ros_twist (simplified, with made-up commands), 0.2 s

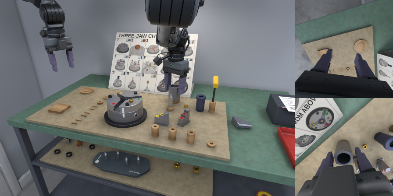R 425 -139 73, 0 0 -100, -46 -89 0, 61. L 331 330 160, 0 0 -100, 91 -40 0, 62. Base. Camera -302 -285 382, 85 31 -43, 33 -94 -2

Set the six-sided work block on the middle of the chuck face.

right_twist: {linear: {x: 0.002, y: -0.001, z: 0.001}, angular: {x: 0.00, y: 0.01, z: 0.03}}
right_gripper: {position: 0.021}
left_twist: {linear: {x: 0.000, y: 0.000, z: 0.000}, angular: {x: 0.00, y: 0.00, z: 0.00}}
left_gripper: {position: 0.062}
cmd_vel: {linear: {x: 0.000, y: 0.000}, angular: {z: 0.00}}
